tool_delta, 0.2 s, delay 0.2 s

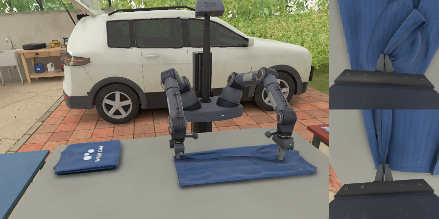R 36 712 1082, -3 96 28, 10 28 -96, 4. L 559 709 1023, 0 100 0, -10 0 100, 2. Base. Camera 747, -2 38 93, 100 5 0

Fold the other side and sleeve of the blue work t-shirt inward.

R500504493521500500502 L500497492500500500498 B500500500
